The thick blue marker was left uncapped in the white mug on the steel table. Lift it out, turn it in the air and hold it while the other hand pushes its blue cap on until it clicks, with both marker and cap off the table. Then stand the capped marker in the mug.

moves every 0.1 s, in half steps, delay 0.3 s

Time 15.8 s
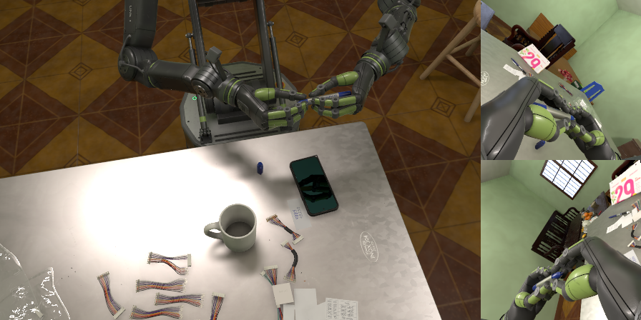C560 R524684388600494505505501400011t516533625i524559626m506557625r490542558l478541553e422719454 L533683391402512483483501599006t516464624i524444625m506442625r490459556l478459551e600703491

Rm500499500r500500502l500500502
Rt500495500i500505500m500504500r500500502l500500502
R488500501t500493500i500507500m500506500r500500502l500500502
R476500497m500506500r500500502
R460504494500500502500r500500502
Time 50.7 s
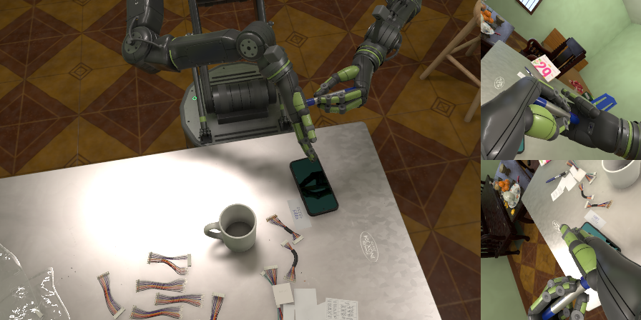C560 R542685382596525488474566429030t556604574i526643597m504653602r482645598l460623585e437685433 L536683392406513468468501595003t516461623i524443626m505443625r490457556l478458551e605700496

R525494513
R525494515
R527494515
hold
R525496515
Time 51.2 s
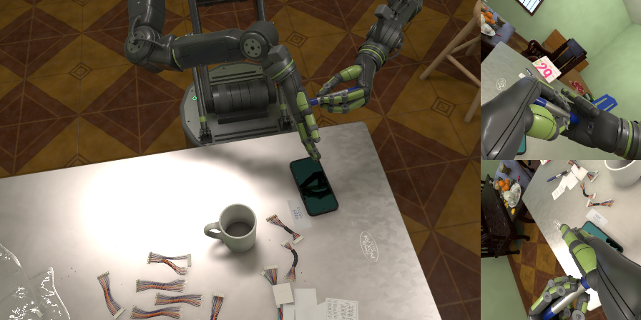C560 R543685382596525489474566429030t556604574i526643597m504653602r482645598l460623585e439684433 L537683392406513467467502594003t515461623i524443626m506442625r490457556l478458551e605700496

hold
hold
hold
hold
R519494514 Lt502484494
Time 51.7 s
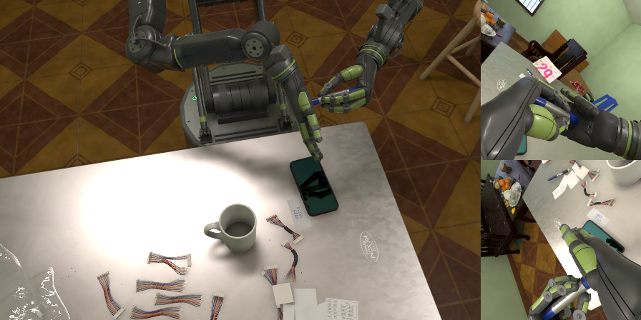C560 R544685382596526489475566429030t556604574i526643597m504653602r482645598l460623585e440684433 L538683392406513467467502594003t515461623i524443626m506442625r490457556l478458551e606700496

R513494513 Lt502485494i497510496m500509496
R503496510 L474502499500502500500t502486495m500508496
R495498506
R486498502500502498500 Lt501487496i498509497
R475498503500500496500 Lm500507497
R456498501501494492500
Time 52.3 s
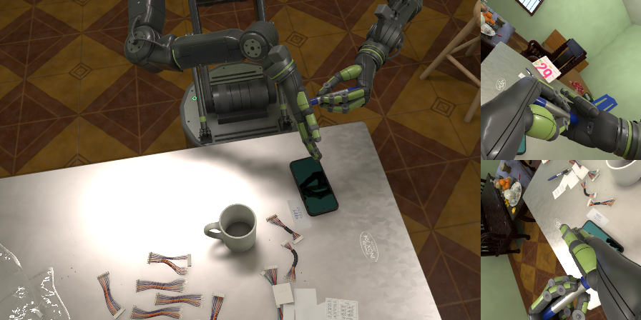C560 R543685382596525489475566429030t556604574i526643597m504653602r482645598l460623585e438685433 L536683392406513467467502594004t515461623i524443625m505442625r490457556l478458551e605701496

R439498502503486486500
R427498502506480479500
R423498504505476474500
R425498506505476476500
R431496507505478476500
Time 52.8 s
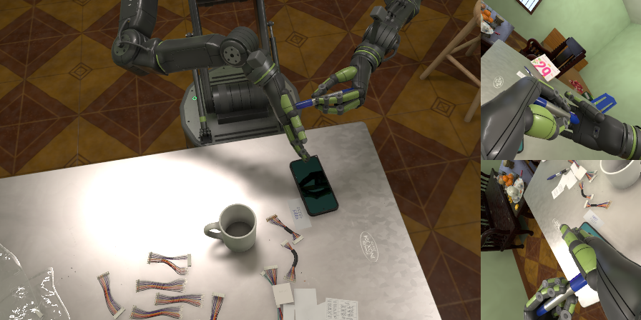C560 R532685383599517498487569429030t556604574i526643597m504653602r482645598l460623585e424690435 L535684392406513468468501595004t515461623i525443626m505442625r490457556l478458551e604701495

R447496504504484482500
R468498503501490488500
R484498502501494494500
hold
hold
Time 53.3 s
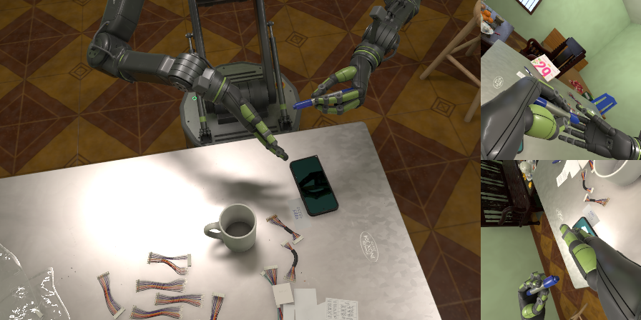C560 R515684385599497516514572432030t556604574i526643597m504653602r482645598l460623585e410696441 L534683392406513468468501595004t515461623i525443626m505442625r490457556l478458551e604701495

hold
Rt503498501i500498502m500500501
Rt518481511i499491510m500494506r501491508l500499502
Rt521453530i499481518m501479517r502455523l502483513
Rt499425543i498473521m502468520r506411506l511440515
Rt456410540i498474517m502462516r507410462l518421485
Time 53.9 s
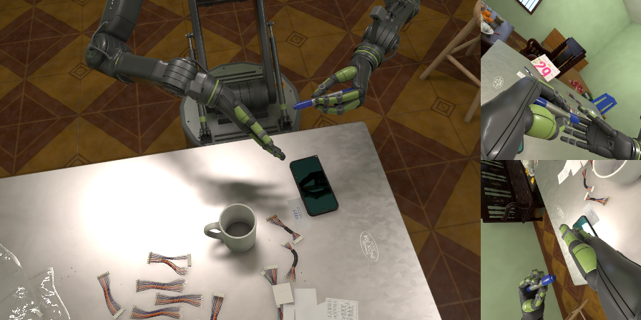C560 R514684385598495518516572432032t561599577i526641600m504652604r482643600l460623585e410697441 L535684392406513468468501595004t515461623i525443626m505442625r490457556l478458551e604701495

Rt442429521i499481510r505445451l514440461
Rt459459504m500486502l512477464
Rt483481497i500496502r501498491l504499484
Rt491493498r500500494l502501494
R500498502t494511500i500488501m500488500l501501496
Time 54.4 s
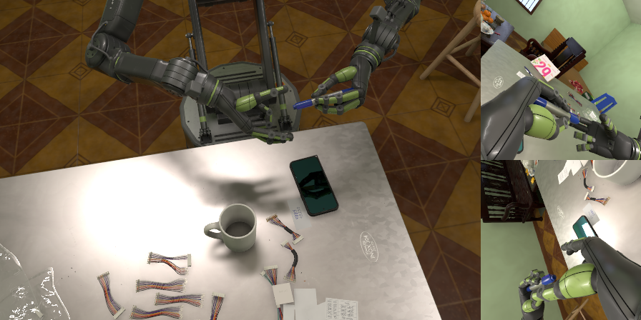C560 R514684385598495518516572432096t524495625i524607624m506608626r490540573l478539566e410697441 L535684392406513468468501595004t515461623i525443626m505442625r490457556l478458551e604701495

R504498502t496511501i500485501
R508496505t499513501i500487500m500488500
R513496505t500507499i500488500m500488500r500500499
R517498506t500505499i500487500m500488500
R519498506t500509499i500487500m500488500
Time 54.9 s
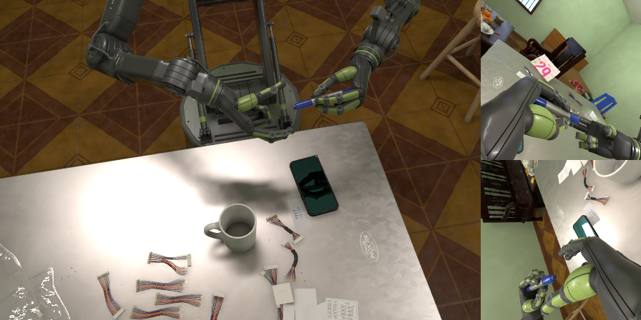C560 R515684385598495518516572432077t515501626i524591625m506594625r490540567l479540559e411697441 L535684392406513468468501595004t515461623i525443626m505442625r490457556l478458551e604701495

R519496506t500511500i500488500m500488500
R517496506t500511500i500490500m500488500
R513498505t500511500i500495500m500495500
R510498505t500510500i500497500m500494500
R506496503t500501500i500498500m500497500
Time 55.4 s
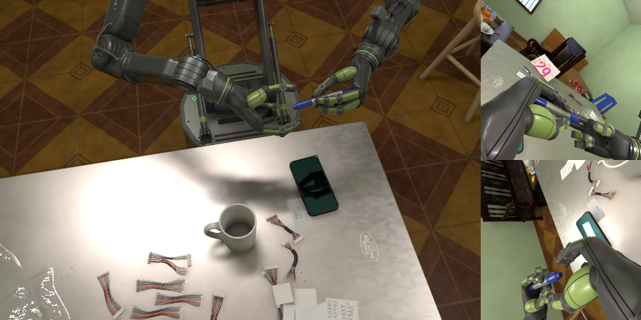C560 R521684386598495518516572432045t515514625i524572625m506575626r490540566l479540559e414697440 L535684392406513468468501595004t515461623i525443626m505442625r490457556l478458551e604701495

Rt500505499i499495499m500493499r500501498l500500499
Rt500502500i500499500m500499500r500501500l500499500
Rt500508499i500497500m500497499r500500499l500500499
Rt499500500i500501500m500499500r500500501l500500501
Rt500505499i500497499m500497499r500500499l500500499
